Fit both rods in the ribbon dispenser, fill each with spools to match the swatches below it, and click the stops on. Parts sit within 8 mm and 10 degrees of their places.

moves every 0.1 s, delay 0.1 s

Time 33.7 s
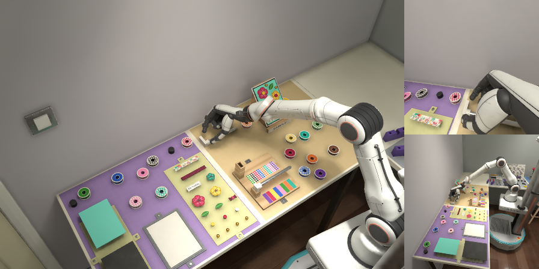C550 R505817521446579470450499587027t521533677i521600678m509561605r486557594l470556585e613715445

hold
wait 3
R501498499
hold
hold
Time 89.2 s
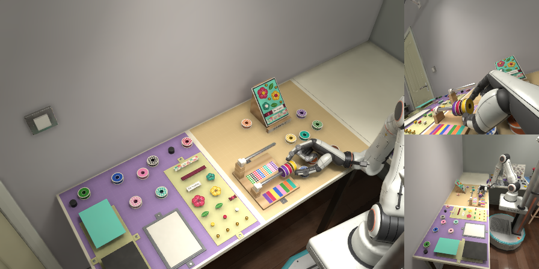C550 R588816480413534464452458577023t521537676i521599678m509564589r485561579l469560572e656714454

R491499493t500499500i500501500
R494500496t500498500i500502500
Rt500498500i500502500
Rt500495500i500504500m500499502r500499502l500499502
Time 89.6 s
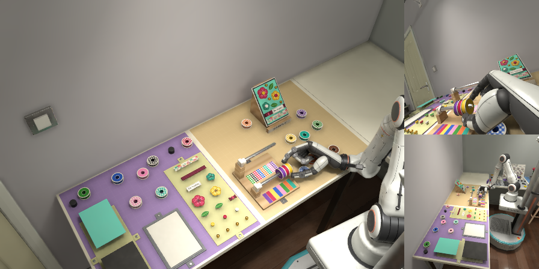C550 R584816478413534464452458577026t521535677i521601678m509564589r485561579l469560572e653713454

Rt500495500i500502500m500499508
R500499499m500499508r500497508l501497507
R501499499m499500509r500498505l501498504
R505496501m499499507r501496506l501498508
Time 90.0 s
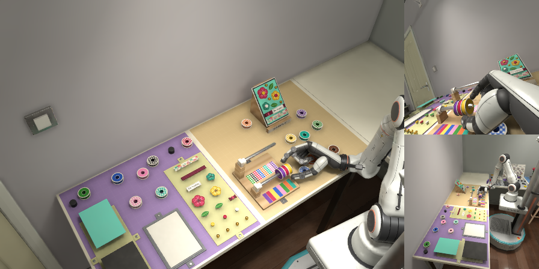C550 R583816478413534464452458577032t521530677i521604678m509563596r486559583l469558575e653713454

R511493503m500498506r501497505
R517490505m500499504l501499506
R520486506m500500503r500500503
R517478505t500499500
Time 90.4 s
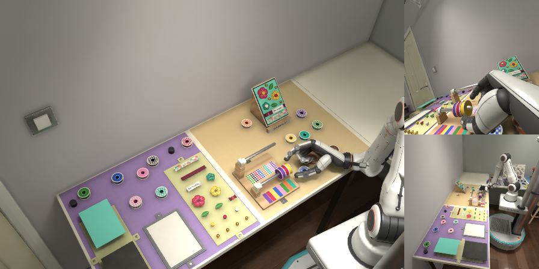C550 R588814479413534465452458577032t521530677i521604678m509561604r487555590l469556583e655712451

R510470503r499501502
R504464501
R500461499r500501502
R497463499r500501501
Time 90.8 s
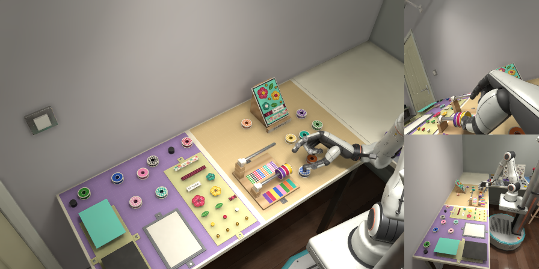C550 R593802480413535465452458577032t521529677i521604678m509562605r486556593l470555585e656705439

R496467499
R496477499
R497486498
R499494499
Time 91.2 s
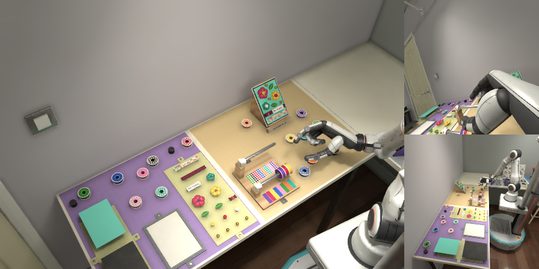C550 R591788480413535464452458577032t521529677i521604678m509562605r486557594l470555585e652699425

R500498500500500501500
hold
hold
hold
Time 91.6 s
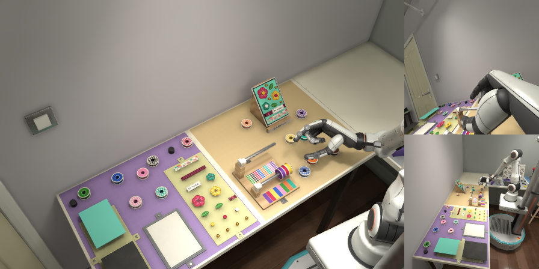C550 R591787480413534464452458577032t521529677i521604678m509562605r486557594l470555585e651699423

B500506500
B499516500
B498527500
B498537500
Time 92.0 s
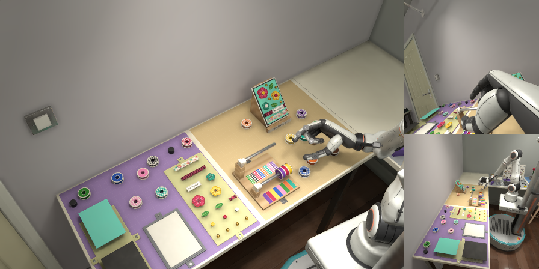C550 R589787479413534464452458577032t521529677i521604678m509562605r486557594l470555585e649699422

B497547500
B497554500
B496560500
B496564501
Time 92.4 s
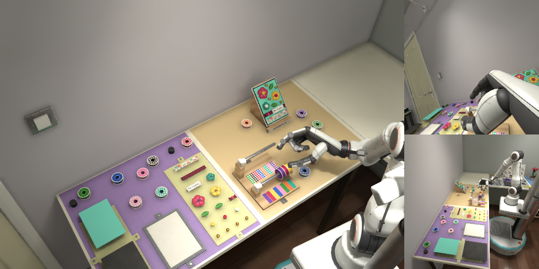C550 R572787469413534464452458577032t521529677i521604678m509562605r486557594l470555585e632699413

B496566501
B496566500
B496564500
B496560500
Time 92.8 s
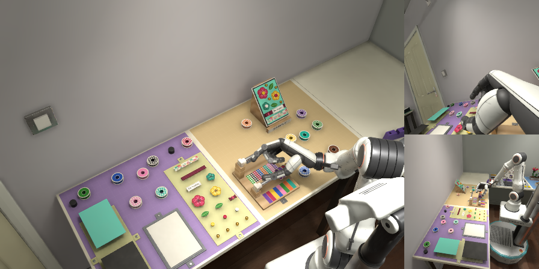C550 R547787455413534464452458577032t521529677i521604678m509562605r486557594l470555585e607699399

B497554500
B497547500
B498538501
B498528501
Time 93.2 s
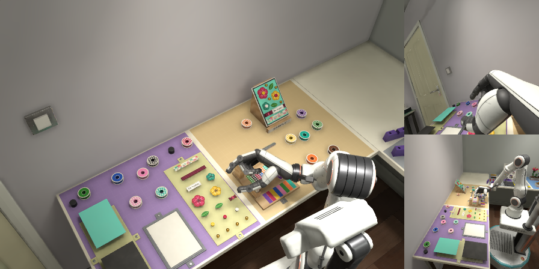C550 R525787444413534464452458577032t521529677i521604678m509562605r486557594l470555585e586699388

B499517500
B500507500
hold
hold
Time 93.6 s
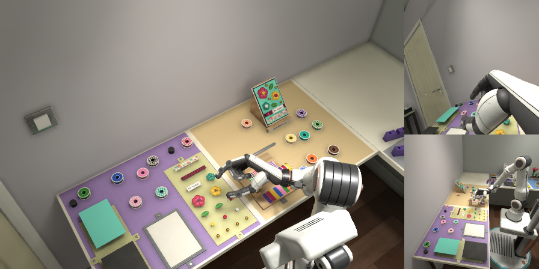C550 R518787439413534464452458577032t521529677i521604678m509562605r486557594l470555585e579699384

hold
hold
R500500500
R500505500e500505500
R500511499e500512499
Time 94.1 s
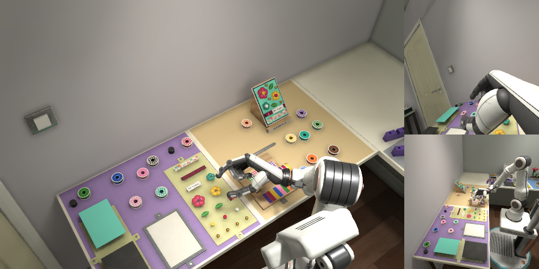C550 R518787440413534464452458577032t521529677i521604678m509562605r486557594l470555585e579699384

R500513499e500515499
R500509500e500511499
R501503500
hold
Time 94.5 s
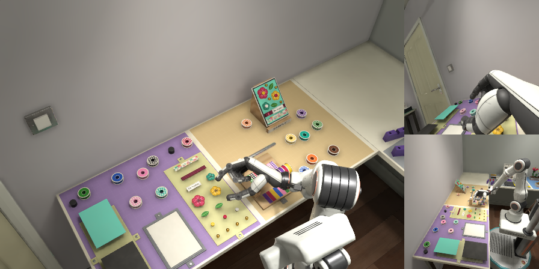C550 R518792440413534464452458577032t521529677i521604678m509562605r486557594l470555585e579704384

hold
hold
R492501502505498497500
R484501504511496493500
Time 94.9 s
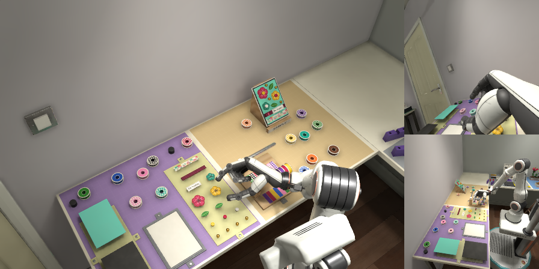C550 R518792440413535464451458576032t521529677i521604678m509562605r486557594l470555585e579704384

R476502506514494491500
R472503509516494491500
R466504510516494490500
R461505511516495490500
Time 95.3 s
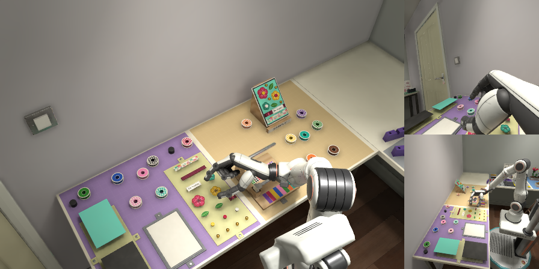C550 R507795443423553465439450561032t521529677i521604678m509562605r486557594l470555585e576703382

R457506512517495490500
R454507513517495491500
R451508514517495491500
R450509514517496491500
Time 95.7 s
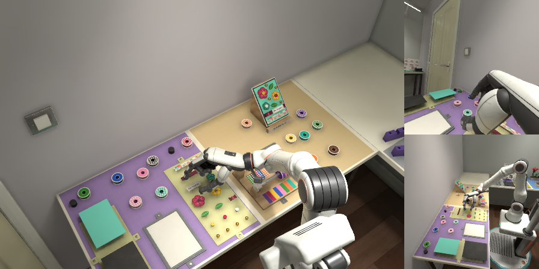C550 R489799449435571473425448542032t521529677i521604678m509562605r486557594l470555585e571704383

R449509514517496491500
R448508513517495491500
R448509513517495491500
R448509514517495492500
